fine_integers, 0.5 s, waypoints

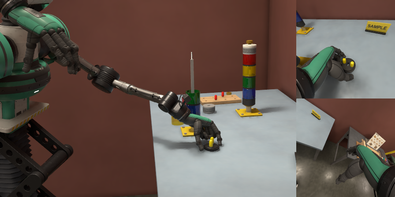R 379 -400 426, 0 0 -100, 100 0 0, 96, tips 15 -12 123, 21 106 124, 4 106 125, -13 107 122, -28 104 102. L 675 185 15, 35 -41 -84, -76 -66 1, 45, tips 15 -5 125, 15 -87 126, 6 -43 73, -10 -40 65, -21 -39 59. Base. Camera 790 -1177 580, -23 93 -27, 97 23 -6
37931,-39962,42570,-22171,-22210,-51,9600,1495,-1208,12305,2111,10568,12423,395,10635,12531,-1254,10671,12162,-2815,10437,10222,67453,18484,1451,25495,-11602,7499,4522,1519,-474,12491,1507,-8660,12559,614,-4330,7329,-958,-4017,6522,-2146,-3891,5867,0,0,0

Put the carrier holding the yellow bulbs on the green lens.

37929,-39955,42573,-22169,-22208,-54,9600,1492,-1200,12307,2112,10562,12425,393,10631,12533,-1256,10666,12164,-2816,10434,10224,67501,18419,1167,25506,-11594,7514,4072,1507,-1082,12460,1544,-8139,12537,612,-4352,7243,-976,-4019,6387,-2061,-3913,5737,-6,-21,1
